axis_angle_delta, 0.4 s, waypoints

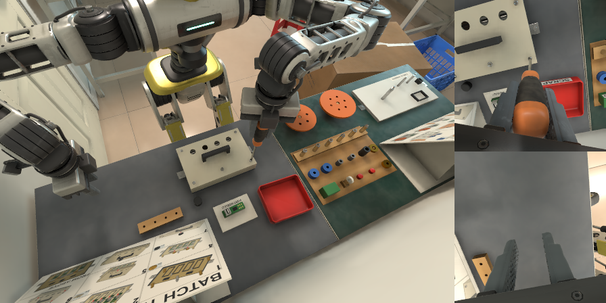R 291 -391 912, 0 0 -100, -100 9 0, 30. L 394 18 1006, 0 0 -100, 53 85 0, 29. Base. Camera 607 -212 1451, -40 26 -88, 48 88 5

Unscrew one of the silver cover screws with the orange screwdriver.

right position: 0.0 0.1 0.0
left position: 0.0 0.0 -0.5; rotation: 0.00 -0.01 1.00 36.6; gripper: 0.1
base: 0.0 0.0 0.0
